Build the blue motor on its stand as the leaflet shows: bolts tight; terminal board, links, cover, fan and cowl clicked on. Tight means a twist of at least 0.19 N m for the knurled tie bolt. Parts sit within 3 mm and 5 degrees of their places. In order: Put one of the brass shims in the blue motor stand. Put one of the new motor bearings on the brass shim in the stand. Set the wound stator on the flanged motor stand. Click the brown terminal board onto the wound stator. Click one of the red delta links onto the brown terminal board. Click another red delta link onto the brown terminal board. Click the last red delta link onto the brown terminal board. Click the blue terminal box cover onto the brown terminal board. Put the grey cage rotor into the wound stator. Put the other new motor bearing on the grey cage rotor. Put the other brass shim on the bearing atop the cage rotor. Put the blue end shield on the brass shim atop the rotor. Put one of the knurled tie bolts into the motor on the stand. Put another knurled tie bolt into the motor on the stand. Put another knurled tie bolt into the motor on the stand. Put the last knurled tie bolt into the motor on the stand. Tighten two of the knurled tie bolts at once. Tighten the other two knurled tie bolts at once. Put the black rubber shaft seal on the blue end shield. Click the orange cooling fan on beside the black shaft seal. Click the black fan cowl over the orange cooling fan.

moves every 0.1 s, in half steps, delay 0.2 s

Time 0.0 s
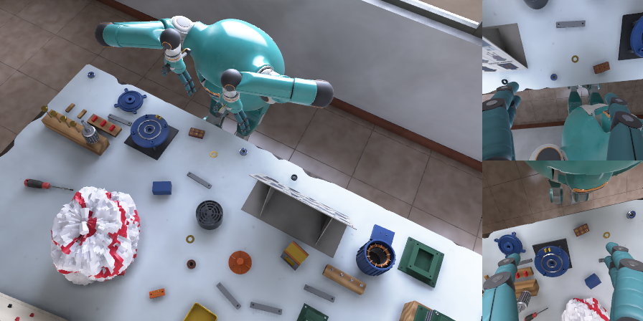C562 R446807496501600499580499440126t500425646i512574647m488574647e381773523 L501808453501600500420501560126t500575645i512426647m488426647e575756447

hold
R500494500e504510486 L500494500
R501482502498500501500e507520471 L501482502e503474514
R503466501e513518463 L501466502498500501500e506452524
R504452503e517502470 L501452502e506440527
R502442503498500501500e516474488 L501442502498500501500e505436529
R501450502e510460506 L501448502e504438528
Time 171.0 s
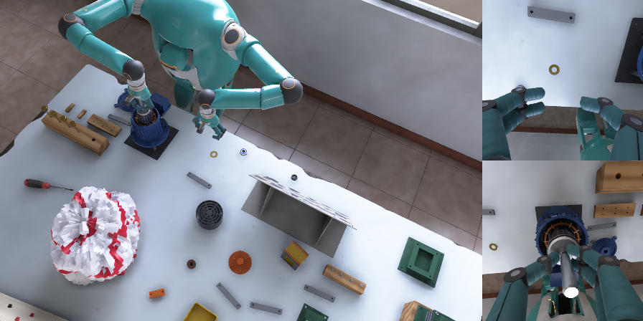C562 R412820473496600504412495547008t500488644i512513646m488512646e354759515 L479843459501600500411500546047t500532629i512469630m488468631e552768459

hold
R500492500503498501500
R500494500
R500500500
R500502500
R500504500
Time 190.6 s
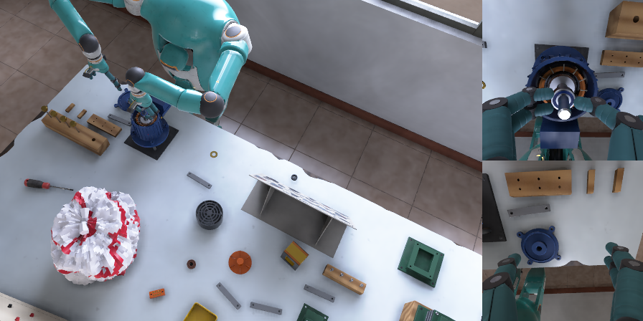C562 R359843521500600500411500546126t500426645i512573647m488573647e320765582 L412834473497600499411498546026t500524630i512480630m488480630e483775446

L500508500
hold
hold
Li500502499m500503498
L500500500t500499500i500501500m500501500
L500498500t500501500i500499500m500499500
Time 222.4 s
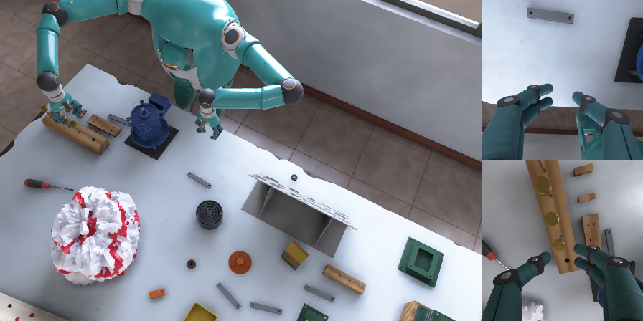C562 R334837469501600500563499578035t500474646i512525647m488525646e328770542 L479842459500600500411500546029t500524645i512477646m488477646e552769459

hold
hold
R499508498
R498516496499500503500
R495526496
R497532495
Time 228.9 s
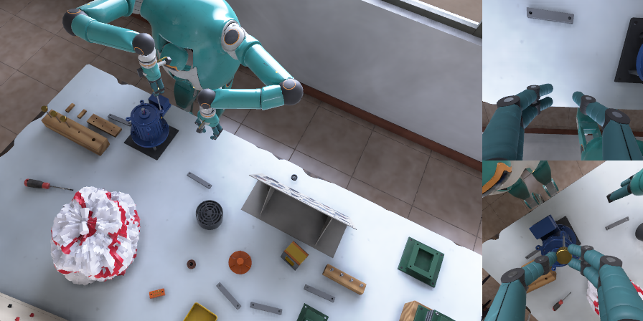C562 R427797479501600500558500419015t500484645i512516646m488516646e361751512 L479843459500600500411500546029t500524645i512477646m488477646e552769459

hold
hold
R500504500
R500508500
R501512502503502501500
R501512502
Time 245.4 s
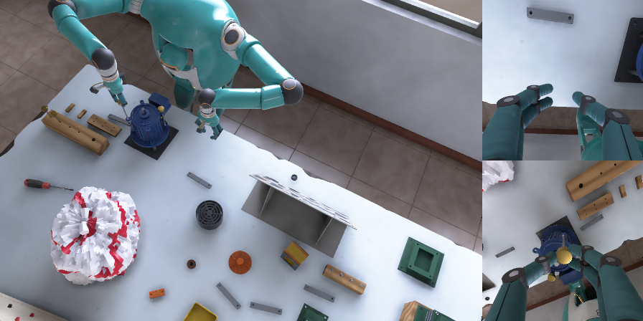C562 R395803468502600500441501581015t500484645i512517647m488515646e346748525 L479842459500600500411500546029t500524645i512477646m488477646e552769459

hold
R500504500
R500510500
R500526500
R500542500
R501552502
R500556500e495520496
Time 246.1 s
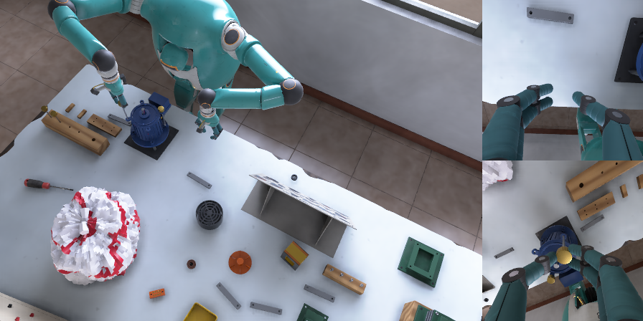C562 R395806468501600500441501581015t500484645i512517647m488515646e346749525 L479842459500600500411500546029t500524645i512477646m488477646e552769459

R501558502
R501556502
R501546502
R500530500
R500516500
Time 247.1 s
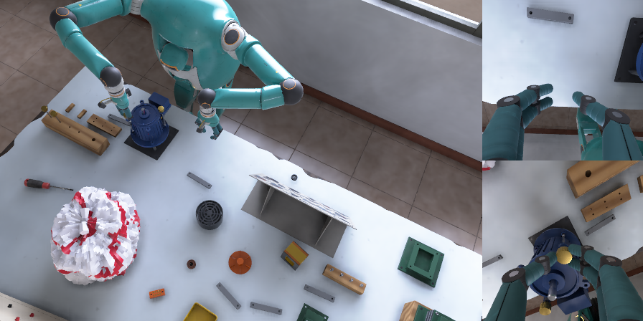C562 R395826468501600500441501581015t500484645i512517647m488515646e344758523 L479842459500600500411500546029t500524645i512477646m488477646e552769459

R497500499
R496502497
R499506498
R500506500
R500504500
R500504500
R500504500
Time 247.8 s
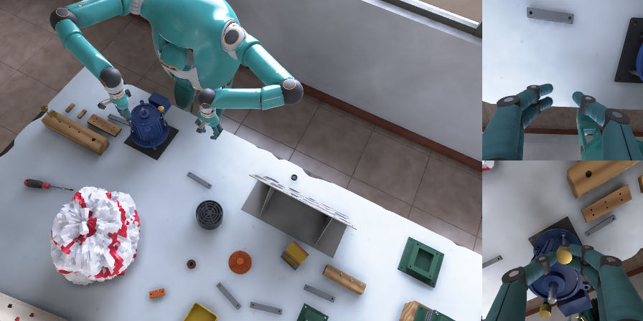C562 R394827467501600500441501581015t500484645i512517647m488515646e344759523 L479843459500600500411500546029t500524645i512477646m488477646e552769459

R500504500
R500504500
R500504500
R499504498t500513495m500490496
R499506498
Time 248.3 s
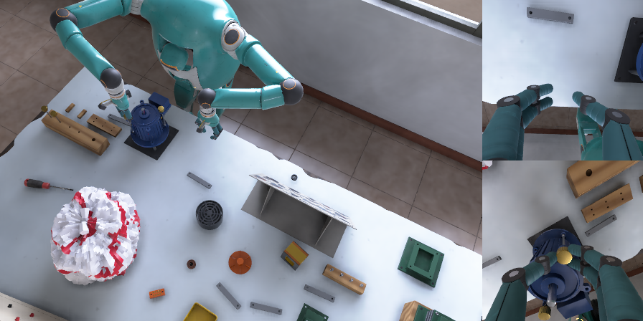C562 R394828468501600500441501581015t500484645i512516647m488515646e344760523 L479842459500600500411500546029t500524645i512477646m488477646e552769459

R500500500
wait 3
R499500498
hold
Rt500507497i500492497m500494498
Rt500501500i500499500m500499500
R499498498t500499500i500501500m500501500
Rt500497500i500503500m500503500
R499498498t500496500i500504500m500504500
Rt500494500i500505500m500505500
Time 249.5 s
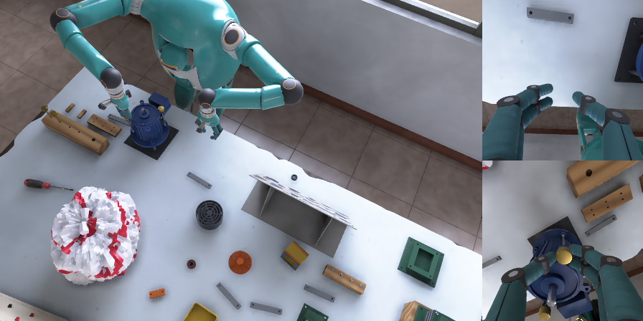C562 R394828468501600500441501581017t500483646i512517647m488516647e344760523 L479842459500600500411500546029t500524645i512477646m488477646e552769459

Rm500505500
Rt500497500i500502500m500503500
Rm500501500
R501496502t500499500i500501500m500501500
R501486502
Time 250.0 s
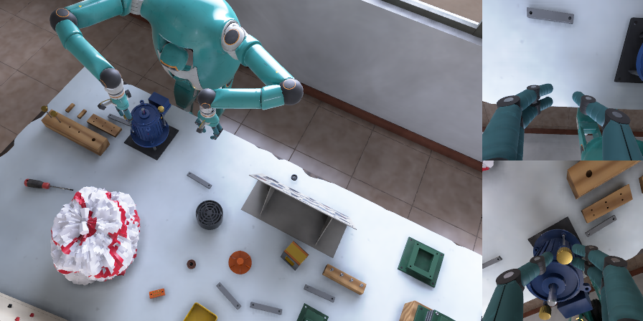C562 R394828467501600500441501581029t500476646i512523647m488523647e344759523 L479842459500600500411500546029t500524645i512477646m488477646e552769459

R496472500500502500500t500499500m500501500
R487456500500510500500
R466456504500524500500t500498500i500502500m500502500
R429478510500538500500
R399502514500546500500
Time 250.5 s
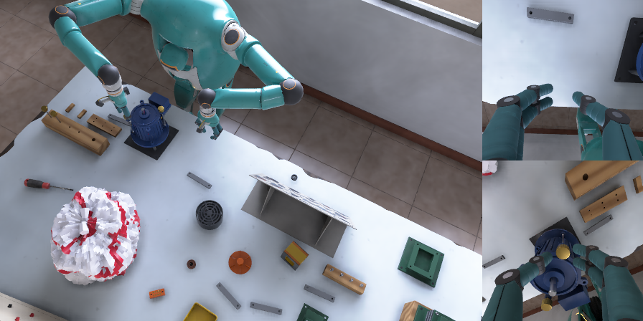C562 R393822468501600500444501583031t500475646i512523647m488524647e344757524 L479842459500600500411500546029t500524645i512477646m488477646e552769459

R389516517503548501500
R391522516503548501500
R391526516501550502500
R391530516501550502500e471508549
R391530516501548502500e476508544
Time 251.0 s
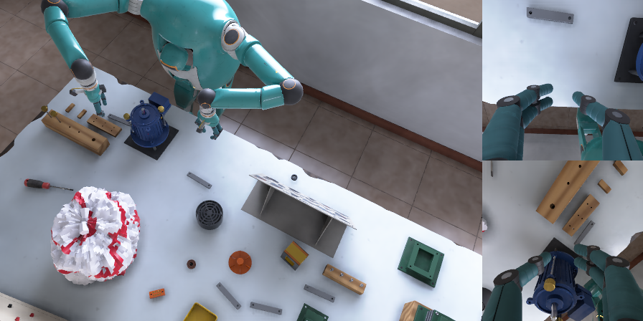C562 R368822471501600500482500598034t500474646i512525647m488525647e333757538 L479842459500600500411500546029t500524645i512477646m488477646e552769459

R393530515498548501500e477512539
R393532515501548502500e481516532
R391528516501548502500e485514528
R393528515499548503500
R404526514499544503500
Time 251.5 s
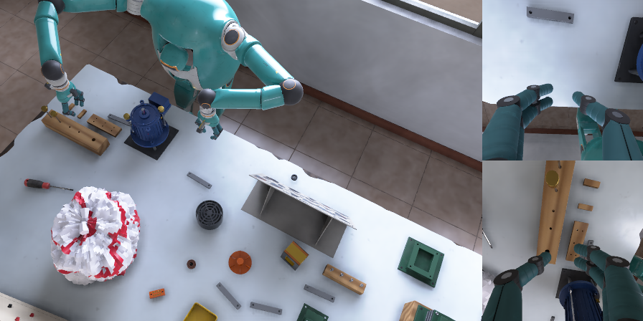C562 R338830476501600500529500596035t500474646i512525647m488525647e327760549 L479843459500600500411500546029t500524645i512477646m488477646e552770459

R419522513501536502500
R439516509501528502500
R460512505498518501500
R479506502498510501500
R491502500
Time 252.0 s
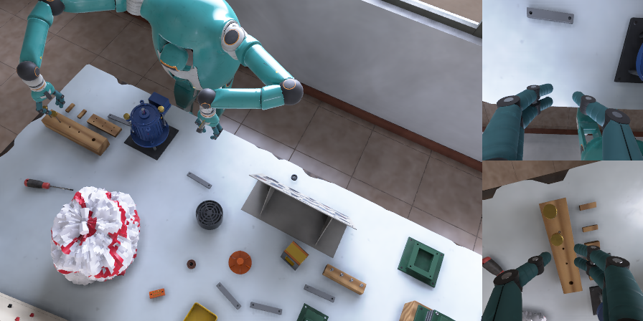C562 R313836480501600500562499578035t500474646i512525647m488525647e324765552 L479842459500600500411500546029t500524645i512477646m488477646e552769459

hold
hold
hold
R499508498
R498518496
R497528499501502502500
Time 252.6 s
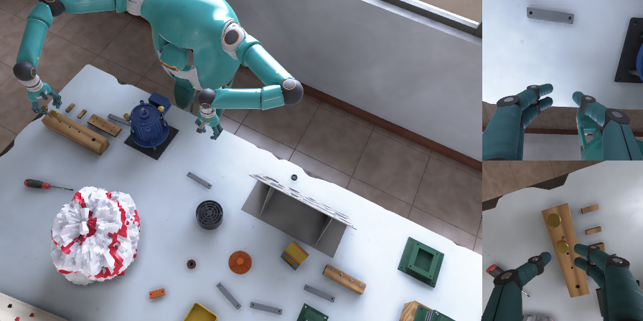C562 R310837480500600500565500576035t500474646i512525647m488525647e324765552 L479842459500600500411500546029t500524645i512477646m488477646e552769459

R497534499
R499530498500500500500
R499522498
R500510500
hold
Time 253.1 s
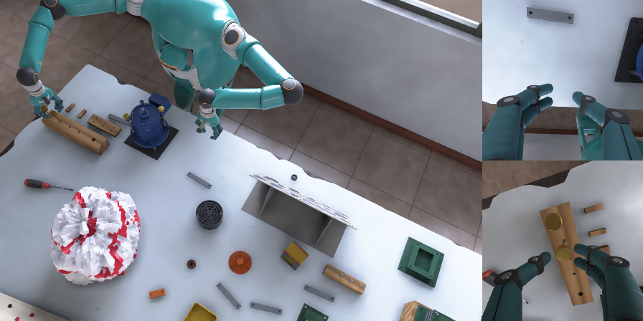C562 R310844480500600500566500575035t500474646i512525647m488525647e324769551 L479843459500600500411500546029t500524645i512477646m488477646e552769459

R500500500
Rt500505500i500495500m500495500
Rt500513500i500487500m500488500
Rm500488500
Rt500504499i500496499m500497499
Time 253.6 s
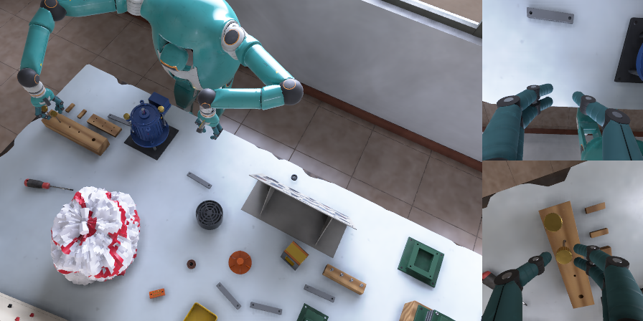C562 R310846480500600500566500575031t500476646i512523647m488523647e324770550 L479842459500600500411500546029t500524645i512477646m488477646e552769459

Rt500506497i500494497m500496498
Rt500511494i500491495m500493496
Rt500513494i500490496m500491497
Rt500513495i500489496m500491497
hold
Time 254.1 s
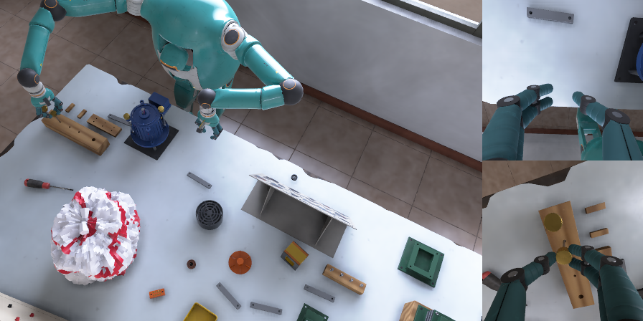C562 R310846480500600500566500575016t500484645i512517646m488516646e324770550 L479842459500600500411500546029t500524645i512477646m488477646e552769459

hold
R500488500
R500476500
R500456500
R500440500
R499432498500494500500t500513495i500488496m500491497
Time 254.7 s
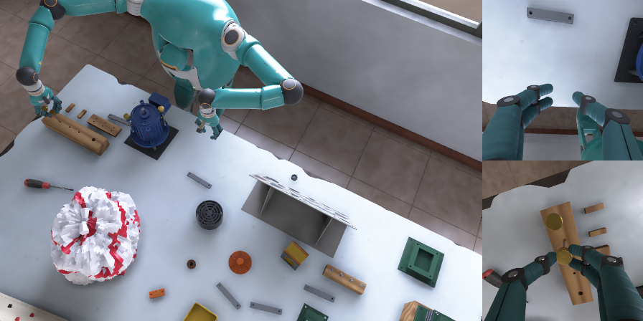C562 R310842480500600500566500575015t500484645i512517646m488516646e324768551 L479842459500600500411500546029t500524645i512477646m488477646e552769459

R499428498502486499500
R500414500502466499500
R504404500500446500500e508460503
R522410495500436500500e511460499
R544424489502432499500
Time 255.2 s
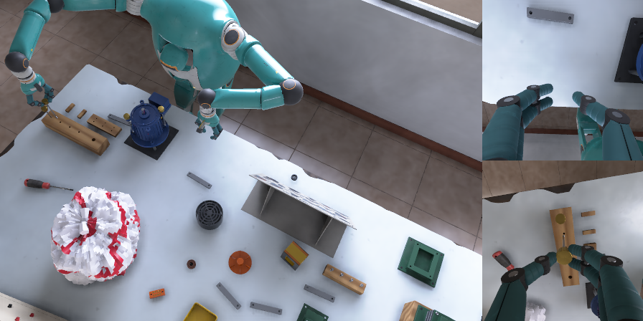C562 R310821480500600500550500586015t500484645i512517646m488516646e325761552 L479842459500600500411500546029t500524645i512477646m488477646e552769459

R567446486502430499500
R583460482501432497500
R597470479501432497500
R608476478500430500500
R612480478500430500500
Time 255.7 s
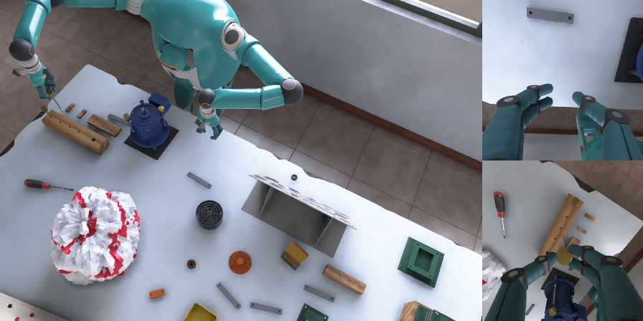C562 R326805476500600500488500599015t500484645i512517646m488516646e328753551 L479843459500600500411500546029t500524645i512477646m488477646e552769459

R611482476499430498500e524486463
R611482476501430497500e530482458
R611480476501432497500e533488451
R611482476500432500500
R611480476499430498500
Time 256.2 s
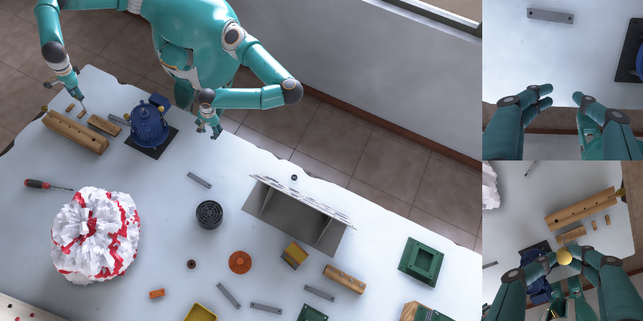C562 R357799469500600500429500570015t500484645i512517646m488516646e334749541 L479842459500600500411500546029t500524645i512477646m488477646e552769459

R612482478499430498500
R612482478500430500500
R611480476500430500500
R611480476501432497500
R610484477499432498500e571490450
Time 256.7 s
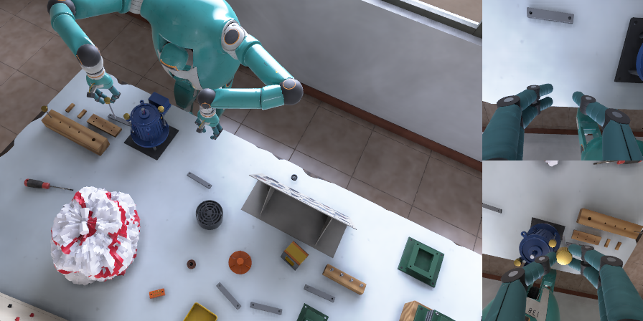C562 R388794463500600500401500510015t500484645i512517646m488516646e346748526 L479842459500600500411500546029t500524645i512477646m488477646e552769459

R602490479500432500500
R582506484500436500500
R555524489499446498500
R527530495499466498500
R508524498499486498500
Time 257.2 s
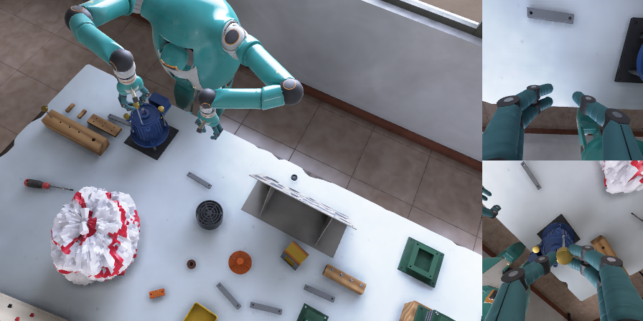C562 R414793457500600500414500450015t500484645i512517646m488516646e364747512 L479843459500600500411500546029t500524645i512477646m488477646e552769459

R500514500
hold
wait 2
R500502500
R501506502
R502510504
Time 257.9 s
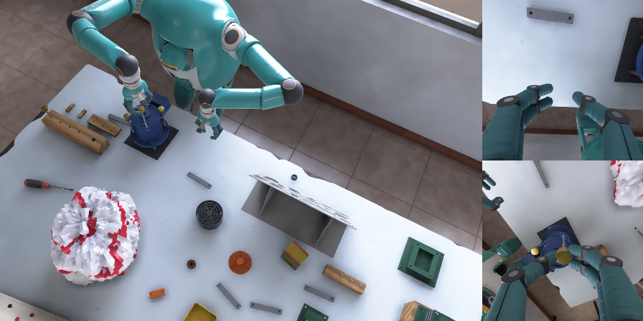C562 R416797457501600500419501441015t500484645i512517646m488516646e365750510 L479842459500600500411500546029t500524645i512477646m488477646e552769459

R502512504
R499512503
R498510501
R500510500
R502510499
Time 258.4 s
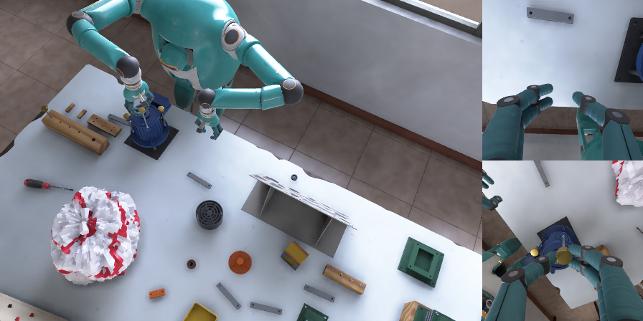C562 R417800457501600500419501441015t500484645i512517646m488516646e364752510 L479842459500600500411500546029t500524645i512477646m488477646e552769459

R501510502
R501508502
R500506500
hold
hold
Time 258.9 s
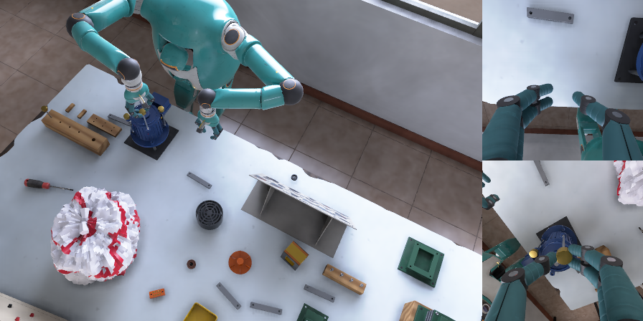C562 R417803457501600500419501441015t500484645i512517646m488516646e364753510 L479842459500600500411500546029t500524645i512477646m488477646e552769459

hold
R500508500
R500518500
R500534500
R500548500
R500556500
